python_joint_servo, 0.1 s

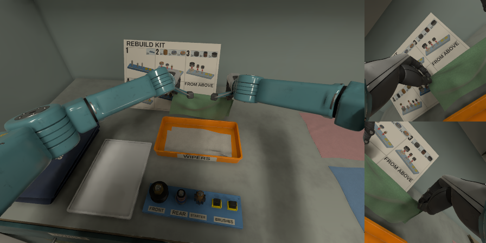R joints 97 16 -110 66 -147 46 -94, 735 -104 138, 37 0 -93, 93 -1 37, 0, tips 15 34 124, 20 46 124, 5 47 124. L joints 78 17 -74 66 19 -54 63, 734 106 137, 37 0 -93, -93 0 -37, 0, tips 17 -45 125, 22 -59 125, 4 -47 126. Torso joints 283. Base. Head 7 45. Camera 159 10 541, 71 9 -70, 12 -99 0
right.servo_j([1.695, 0.283, -1.911, 1.151, -2.568, 0.803, -1.636])
right.gripper.move(0.000)
right.move_thumb(0.015, 0.034, 0.124)
right.move_index(0.020, 0.046, 0.124)
right.move_middle(0.005, 0.047, 0.124)
left.servo_j([1.365, 0.301, -1.289, 1.155, 0.337, -0.947, 1.093])
left.gripper.move(0.000)
left.move_thumb(0.017, -0.045, 0.125)
left.move_index(0.022, -0.059, 0.125)
left.move_middle(0.004, -0.047, 0.126)
torso.move(0.283)
base.move(0.000, 0.000, 0.000)
head.move(0.121, 0.779)

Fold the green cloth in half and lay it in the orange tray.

right.move_thumb(0.016, 0.043, 0.121)
right.move_index(0.020, 0.041, 0.122)
right.move_middle(0.005, 0.045, 0.123)
left.move_thumb(0.016, -0.055, 0.121)
left.move_index(0.021, -0.054, 0.123)
left.move_middle(0.005, -0.043, 0.124)
head.move(0.123, 0.779)
